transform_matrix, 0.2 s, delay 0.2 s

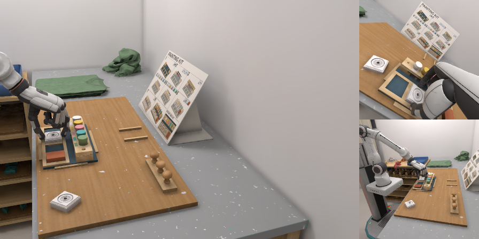R 457 156 851, 1 0 -100, 98 22 1, 31, tips 21 33 177, 22 106 178, 9 64 90, -15 60 80, -31 60 73. Base. Camera 733 -1030 1416, 14 91 -40, 99 -14 4
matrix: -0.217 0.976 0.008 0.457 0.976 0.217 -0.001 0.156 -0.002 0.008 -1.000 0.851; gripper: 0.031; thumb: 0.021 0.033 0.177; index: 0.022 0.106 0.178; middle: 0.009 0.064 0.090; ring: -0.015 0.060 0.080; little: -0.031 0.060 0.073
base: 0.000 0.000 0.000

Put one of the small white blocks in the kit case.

matrix: -0.217 0.976 0.008 0.456 0.976 0.217 -0.001 0.156 -0.003 0.008 -1.000 0.854; gripper: 0.015; thumb: 0.024 0.044 0.175; index: 0.023 0.096 0.177; middle: 0.009 0.064 0.089; ring: -0.015 0.061 0.080; little: -0.030 0.059 0.073
